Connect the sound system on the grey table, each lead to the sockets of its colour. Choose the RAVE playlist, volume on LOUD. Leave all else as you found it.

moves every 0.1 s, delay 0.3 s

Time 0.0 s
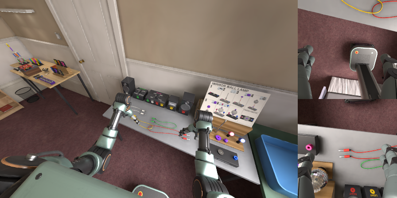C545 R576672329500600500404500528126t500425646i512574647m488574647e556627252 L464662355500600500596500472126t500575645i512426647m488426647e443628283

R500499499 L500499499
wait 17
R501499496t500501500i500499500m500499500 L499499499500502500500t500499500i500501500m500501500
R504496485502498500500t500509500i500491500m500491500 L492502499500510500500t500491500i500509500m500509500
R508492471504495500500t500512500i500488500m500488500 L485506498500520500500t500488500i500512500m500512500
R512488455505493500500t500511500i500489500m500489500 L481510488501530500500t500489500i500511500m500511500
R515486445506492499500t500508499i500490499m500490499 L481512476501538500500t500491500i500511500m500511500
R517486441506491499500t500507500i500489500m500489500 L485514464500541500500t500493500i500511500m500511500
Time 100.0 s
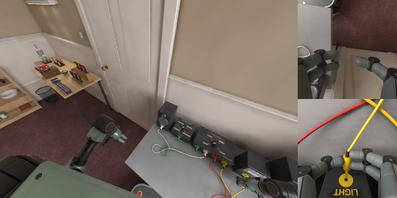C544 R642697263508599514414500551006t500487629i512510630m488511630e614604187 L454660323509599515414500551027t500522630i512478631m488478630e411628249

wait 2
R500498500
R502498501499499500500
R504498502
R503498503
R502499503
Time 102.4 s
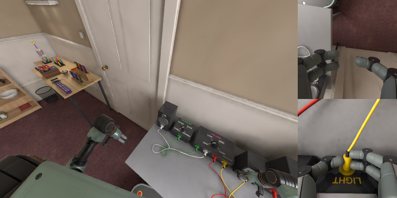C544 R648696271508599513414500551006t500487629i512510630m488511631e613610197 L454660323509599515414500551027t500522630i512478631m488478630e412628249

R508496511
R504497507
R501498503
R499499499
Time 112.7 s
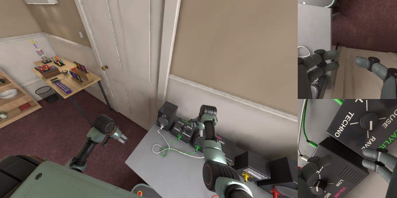C545 R590674339500600500487500599053t500464634i512535635m488535635e569621262 L454660322509599515414500551027t500522630i512478631m488478630e411628248

R539496472500457500500
R537498474500461500500
R530500479500472500500
R522502484500484500500
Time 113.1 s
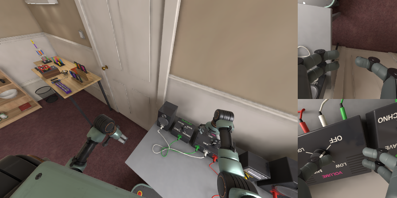C545 R606671328500600500430500572053t500464634i512535635m488535635e580623253 L454660322509599515414500552027t500522630i512478631m488478630e411628248

R512503491500494500500
R506503495
hold
hold
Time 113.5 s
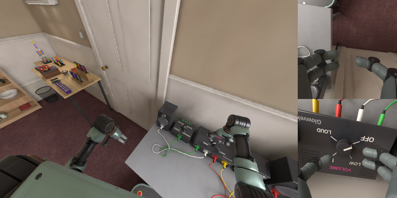C545 R618672319500600500407500537053t500464634i512535635m488535635e590623245 L454660322509599515414500551027t500522630i512478631m488478630e411628248

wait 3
R499498499
hold
R499499499
hold
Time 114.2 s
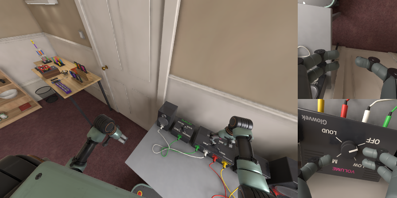C545 R620673318500600500407500536053t500464634i512535635m488535635e592623244 L454660322509599515414500551027t500522630i512478631m488478630e411628248

hold
R499509500
R498518501500499500500t500503498i500496496m500496496
R498521501t500505496i500495496m500495496
R499518500
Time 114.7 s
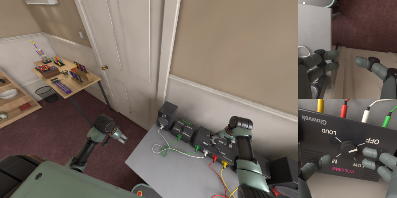C545 R620673318500600500407500536053t500464634i512535635m488535635e592623244 L454660322509599515414500551027t500522630i512478631m488478630e411628248

R499513499i500496498m500496498
R499509499m500494499
R500504499i500494500
Rt500501500i500495500m500495500
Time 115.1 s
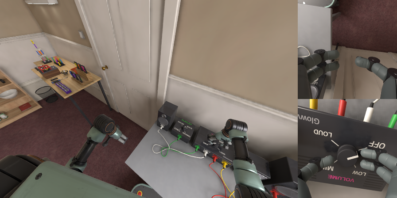C545 R619681318500600499406500535044t500469630i512531631m488530631e590623245 L454660322509599515414500551027t500522630i512478631m488478630e411628248

R500499499t500507500i500495500m500495500
Rt500506500i500495500m500495500
Ri500495500m500500501
R500499499500502500500t500499500i500499500m500499500
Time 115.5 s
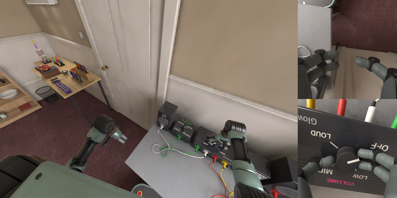C545 R619683318500600500406500535038t500470629i512525631m488525630e589624245 L454660322509599515414500551027t500522630i512478631m488478630e411628248

R500499499500512500500t500505497i500495498m500494498
R500499499500523500500t500512494i500490495m500489495
R500499499500538500500m500489495
R500499499500550500500t500513494i500488495m500488495
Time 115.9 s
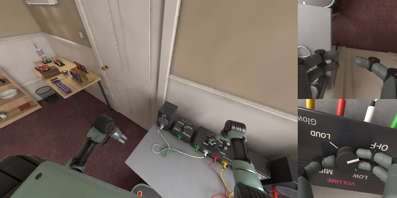C545 R619683318500600500407500538034t500473630i512523631m488524631e589624245 L454660322509599515414500551027t500522630i512478631m488478630e411628248

R500499499500555499500
R500499499500556499500t500515493i500487494m500486494
R500499499500557500500t500517492i500485493m500485493
R500499498500558500500t500518491i500484492m500483492
